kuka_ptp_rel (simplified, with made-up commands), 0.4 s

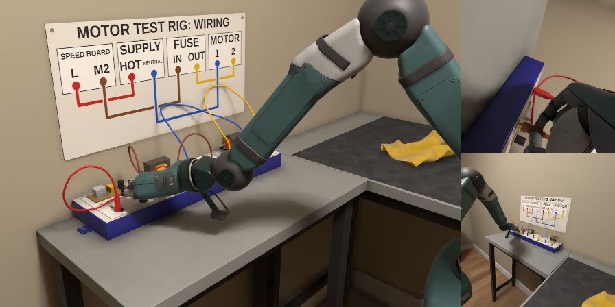R joints -9 31 113 -39 -73, 721 79 67, 81 -45 -37, 51 86 8, 0, tips 18 35 106, 19 56 107, 7 45 62. Torso joints 478. Base. Camera 142 715 459, 46 -82 -35, -87 -49 0

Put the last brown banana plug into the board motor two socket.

PTP_REL {A1 -0.02, A2 0.99, A3 0.02, A4 -0.96, A5 0.00}
GRIP(0.0)
SET_thumb({thumb_x 1.0, thumb_y 5.0, thumb_z -3.9})
SET_index({index_x 1.1, index_y -3.3, index_z -2.9})
